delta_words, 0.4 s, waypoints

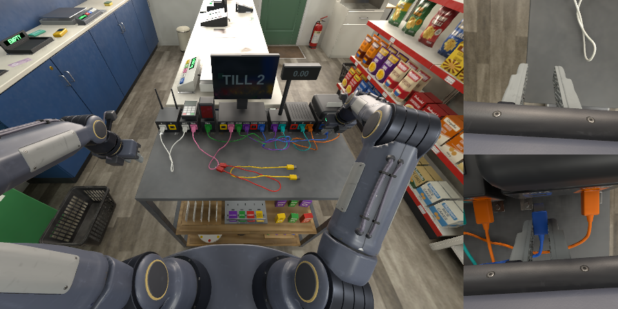R 435 581 592, -1 94 34, 100 0 1, 17. L -335 495 370, 0 94 34, 100 0 0, 31. Base. Head 0 52. Camera 1506, 0 79 62, 100 0 0

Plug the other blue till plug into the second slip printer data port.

R up 1 away 28 tipaway 1 close 17 L near 1 B500500500 E500499
